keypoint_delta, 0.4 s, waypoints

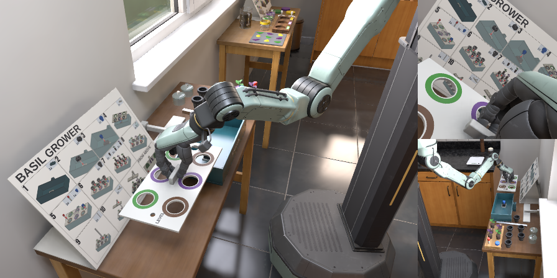R -92 590 637, -1 100 -1, -94 0 33, 6, tips 19 45 148, 31 70 150, 7 70 150, -13 50 68. Base. Camera 730, 0 60 80, 100 1 0

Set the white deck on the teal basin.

R538495595495500503507500499t503525490i498487495m500489494r500501500 B500500500
